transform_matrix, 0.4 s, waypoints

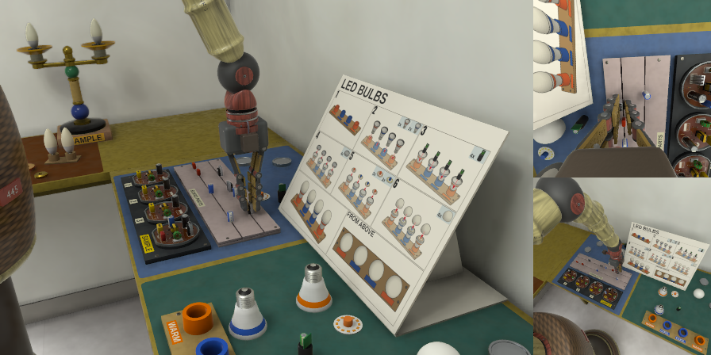R 560 262 822, 0 0 -100, -89 -45 -1, 10. Base. Camera 735 -705 1286, -13 91 -39, 99 11 -6
matrix: 0.455 -0.891 0.005 0.560 -0.891 -0.455 0.002 0.262 0.000 -0.006 -1.000 0.822; gripper: 0.010
base: 0.000 0.000 0.000

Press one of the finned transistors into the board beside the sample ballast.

matrix: 0.455 -0.891 0.005 0.547 -0.891 -0.455 0.002 0.261 0.000 -0.006 -1.000 0.846; gripper: 0.000
